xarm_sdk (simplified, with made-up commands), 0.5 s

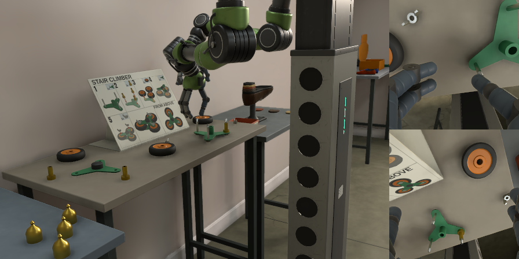R 503 -200 205, 0 0 -100, -32 -95 0, 126, tips 0 -75 146, 12 74 147, -12 74 147. L 343 15 115, 0 3 -100, -27 -96 -3, 42, tips 0 30 145, 12 -29 146, -12 -29 147. Base. Camera -471 1143 398, 57 -79 -24, -81 -58 -4
right.set_servo_cartesian([502.8, -199.6, 204.6, -179.9, 0.0, -18.7])
right.set_gripper_position(850)
right.move_thumb(0.0, -74.8, 145.6)
right.move_index(11.5, 73.6, 146.7)
right.move_middle(-11.5, 73.6, 146.7)
left.set_servo_cartesian([342.9, 15.1, 114.7, -178.3, 0.8, -15.8])
left.set_gripper_position(281)
left.move_thumb(0.0, 29.9, 145.3)
left.move_index(11.5, -28.8, 146.5)
left.move_middle(-11.5, -28.9, 146.8)
base.move(0.0, 0.0, 0.0)

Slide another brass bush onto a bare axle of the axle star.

right.set_servo_cartesian([502.9, -199.5, 204.6, -180.0, 0.0, -18.7])
left.set_servo_cartesian([358.6, 155.9, 117.4, -178.3, 0.1, -4.4])
left.move_thumb(0.0, 30.0, 145.3)
left.move_index(11.5, -28.6, 146.3)
left.move_middle(-11.5, -29.7, 146.7)
